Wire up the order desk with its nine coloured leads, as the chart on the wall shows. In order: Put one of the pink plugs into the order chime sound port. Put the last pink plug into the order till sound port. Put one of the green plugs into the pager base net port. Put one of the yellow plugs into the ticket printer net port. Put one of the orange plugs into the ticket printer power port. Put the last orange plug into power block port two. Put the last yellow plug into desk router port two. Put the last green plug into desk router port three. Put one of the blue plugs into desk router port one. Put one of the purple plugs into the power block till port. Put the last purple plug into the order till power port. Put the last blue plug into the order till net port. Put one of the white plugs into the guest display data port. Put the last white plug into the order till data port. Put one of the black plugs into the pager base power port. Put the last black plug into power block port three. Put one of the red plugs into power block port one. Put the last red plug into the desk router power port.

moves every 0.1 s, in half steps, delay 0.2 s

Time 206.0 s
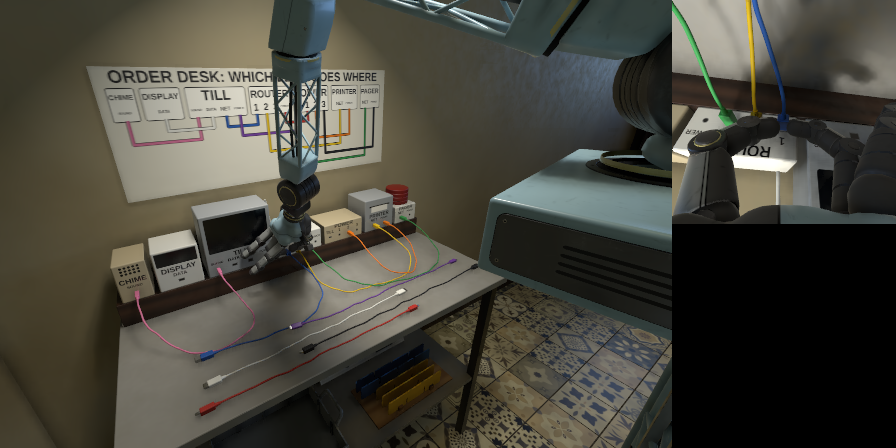C524 R457617467477588542416504445007t500483658i530625657m500513660r470628653e492451394

Rt500499500i500501500m500500501r500496504
Rm500501500
Rt500499500
Rt500499500i500501500m500502500
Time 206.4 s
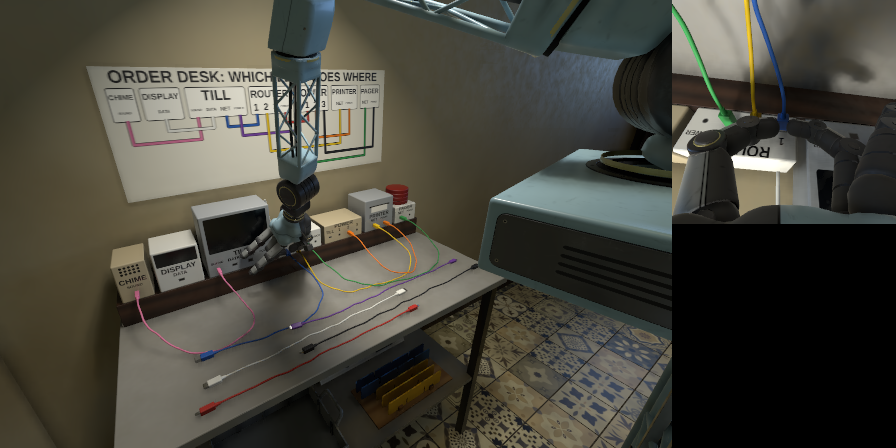C524 R457617466477588542416504445008t500482658i530624657m500513660r470627654e492451393

Rt500496500m500504500
Rt500495500m500504500r500502498
Rt500496500
Rt500497500
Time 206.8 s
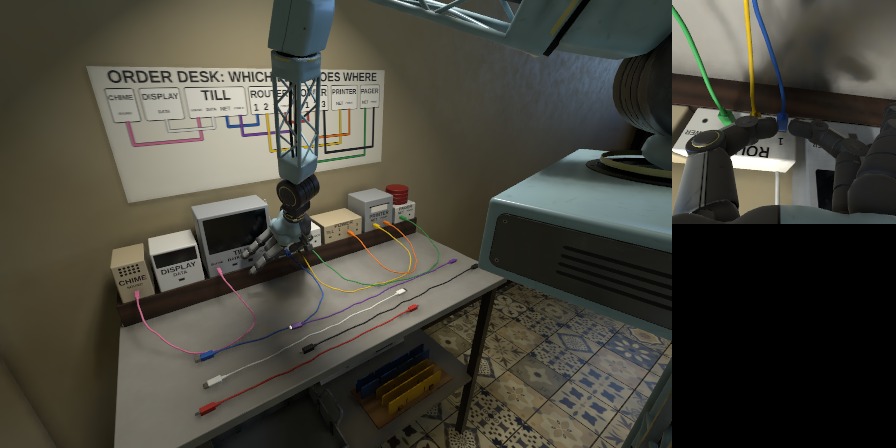C524 R457617466477588542416504445013t500480658i530625657m500516660r470625656e492451393

Rr500503497
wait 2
Rr500502498
R501502498r500500499
R505502491t500499501
R512500484
